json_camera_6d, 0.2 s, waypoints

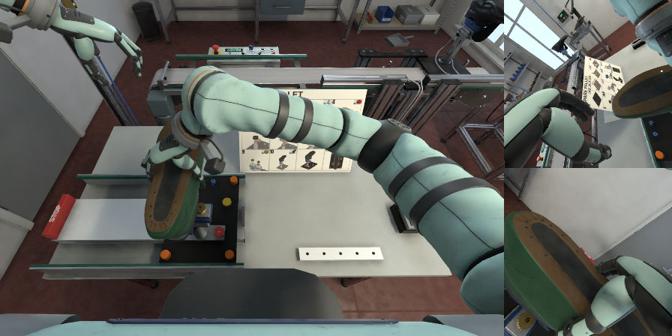R -149 17 444, -2 57 82, -100 -1 -2, 81, tips 14 -6 104, 18 88 104, 3 87 106. L -249 -175 420, 0 57 82, -87 41 -28, 46, tips 13 -10 105, 20 -68 106, 5 -69 105. Base. Head 0 54. Camera 718, 0 -57 -82
{"right": {"position": [-0.149, 0.017, 0.444], "rotation": [0.003, 0.819, -0.573, -1.000, -0.007, -0.016], "gripper": 0.081, "thumb": [0.014, -0.006, 0.104], "index": [0.018, 0.088, 0.104], "middle": [0.003, 0.087, 0.106]}, "left": {"position": [-0.249, -0.175, 0.420], "rotation": [0.498, 0.715, -0.491, -0.867, 0.410, -0.282], "gripper": 0.046, "thumb": [0.013, -0.010, 0.105], "index": [0.020, -0.068, 0.106], "middle": [0.005, -0.069, 0.105]}, "base": [0.000, 0.000, 0.000], "head": [0.001, 0.948]}

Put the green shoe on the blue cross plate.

{"right": {"position": [-0.149, 0.018, 0.445], "rotation": [0.004, 0.820, -0.572, -1.000, -0.005, -0.014], "gripper": 0.076, "thumb": [0.014, -0.003, 0.104], "index": [0.016, 0.084, 0.105], "middle": [0.003, 0.086, 0.106]}, "left": {"position": [-0.248, -0.175, 0.420], "rotation": [0.498, 0.715, -0.491, -0.867, 0.410, -0.282], "gripper": 0.046, "thumb": [0.013, -0.010, 0.105], "index": [0.020, -0.069, 0.106], "middle": [0.005, -0.069, 0.105]}, "base": [0.000, 0.000, 0.000], "head": [0.001, 0.948]}
